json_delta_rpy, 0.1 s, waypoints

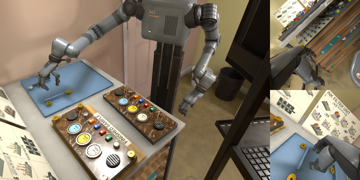R 619 -439 965, -1 0 -100, 91 -41 -1, 40, tips 17 19 123, 26 75 124, 6 76 124, -13 40 67. L 252 251 783, 0 0 -100, -87 50 0, 80, tips 17 2 123, 28 -94 124, 6 -95 125, -17 -96 121. Base. Camera 1131 313 1533, -72 -35 -60, -44 90 1

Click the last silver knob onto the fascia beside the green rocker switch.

{"right": {"position": {"x": 10.4, "y": -111.4, "z": -0.6}, "rotation": {"roll": 0.5, "pitch": -0.7, "yaw": -0.1}, "thumb": {"thumb_x": 0.1, "thumb_y": -0.3, "thumb_z": 0.0}, "index": {"index_x": -0.1, "index_y": 0.2, "index_z": 0.0}, "middle": {"middle_x": 0.0, "middle_y": 0.2, "middle_z": 0.1}, "ring": {"ring_x": 0.0, "ring_y": 0.0, "ring_z": 0.1}}, "left": {"position": {"x": -0.1, "y": -0.3, "z": 0.0}, "thumb": {"thumb_x": 0.4, "thumb_y": 0.4, "thumb_z": 0.3}, "index": {"index_x": 0.1, "index_y": 0.2, "index_z": 0.0}, "middle": {"middle_x": 0.0, "middle_y": 0.6, "middle_z": 0.0}, "ring": {"ring_x": 0.5, "ring_y": 0.1, "ring_z": 0.0}}, "base": {"forward": -0.1, "left": 0.0, "turn_left": 0.0}}
